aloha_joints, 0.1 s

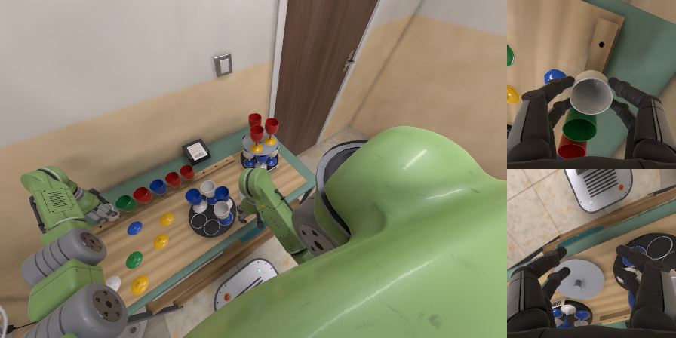R joints -4 -60 67 108 118 150 54, 283 -183 958, 0 0 -100, 38 93 0, 73, tips 18 -44 146, 18 45 146, -18 44 146, -18 -44 147. L joints 12 47 15 30 144 112 -33, 664 319 925, 0 0 -100, 96 27 0, 48, tips 18 32 147, 18 -33 147, -18 -33 147, -18 33 147. Torso joints 780. Base. Camera 92 -41 1616, 47 -33 -82, -57 -82 0
[0.206, 0.816, 0.270, 0.516, 2.506, 1.950, -0.573, 0.38, 0.018, 0.032, 0.147, 0.018, -0.033, 0.147, -0.018, -0.033, 0.147, -0.018, 0.033, 0.147, -0.073, -1.056, 1.162, 1.879, 2.057, 2.622, 0.948, 0.58, 0.018, -0.044, 0.146, 0.018, 0.045, 0.146, -0.018, 0.044, 0.146, -0.018, -0.044, 0.147, 0.780, 0.000, 0.000, 0.000]

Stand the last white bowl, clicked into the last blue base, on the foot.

[0.206, 0.809, 0.285, 0.520, 2.498, 1.967, -0.581, 0.35, 0.018, 0.028, 0.147, 0.018, -0.028, 0.146, -0.018, -0.028, 0.146, -0.018, 0.028, 0.146, -0.073, -1.056, 1.162, 1.879, 2.057, 2.622, 0.948, 0.58, 0.019, -0.044, 0.146, 0.018, 0.044, 0.146, -0.018, 0.044, 0.146, -0.018, -0.045, 0.147, 0.780, 0.000, 0.000, 0.000]
